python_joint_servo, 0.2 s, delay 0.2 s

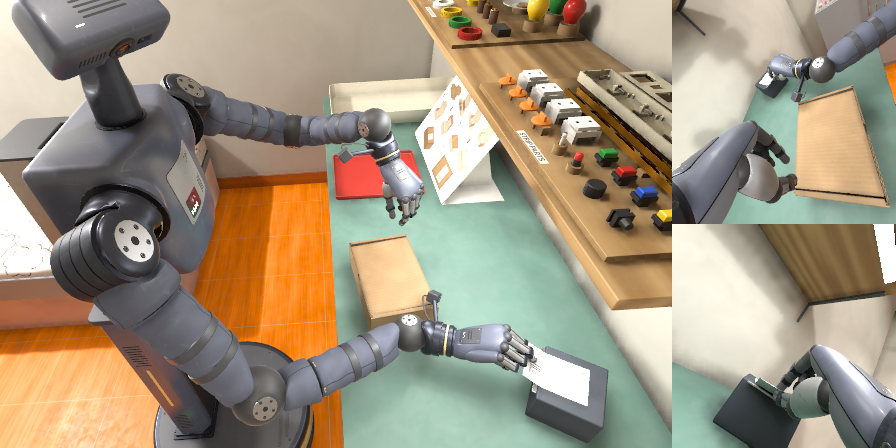R joints 28 16 -36 69 -74 -49 102, 731 -255 940, 80 -33 -50, 47 -19 86, 0, tips 16 42 124, 16 54 125, 7 43 74, -10 40 65, -21 39 59. L joints 49 32 -44 104 62 -78 -4, 540 87 1012, 0 0 -100, -57 82 0, 7, tips 15 -31 125, 16 -62 125, 6 -44 74, -10 -40 66, -22 -39 59. Torso joints 763. Base. Camera 379 -629 1664, 2 74 -68, 100 -6 -4
right.servo_j([0.496, 0.284, -0.621, 1.205, -1.300, -0.847, 1.779])
right.gripper.move(0.000)
right.move_thumb(0.016, 0.042, 0.124)
right.move_index(0.016, 0.054, 0.125)
right.move_middle(0.007, 0.043, 0.074)
right.move_ring(-0.010, 0.040, 0.065)
right.move_little(-0.021, 0.039, 0.059)
left.servo_j([0.857, 0.564, -0.770, 1.809, 1.083, -1.362, -0.078])
left.gripper.move(0.007)
left.move_thumb(0.015, -0.031, 0.125)
left.move_index(0.016, -0.062, 0.125)
left.move_middle(0.006, -0.044, 0.074)
left.move_ring(-0.010, -0.040, 0.066)
left.move_little(-0.022, -0.039, 0.059)
torso.move(0.763)
base.move(0.000, 0.000, 0.000)

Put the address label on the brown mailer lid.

right.servo_j([0.439, 0.301, -0.595, 1.502, -1.130, -0.926, 1.482])
right.move_thumb(0.015, 0.050, 0.121)
right.move_index(0.018, 0.044, 0.121)
right.move_middle(0.007, 0.043, 0.068)
right.move_ring(-0.010, 0.040, 0.061)
right.move_little(-0.020, 0.040, 0.055)
left.servo_j([0.857, 0.563, -0.771, 1.806, 1.082, -1.362, -0.079])
left.move_thumb(0.015, -0.032, 0.124)
left.move_index(0.016, -0.062, 0.126)
left.move_middle(0.006, -0.044, 0.073)
left.move_little(-0.021, -0.040, 0.059)
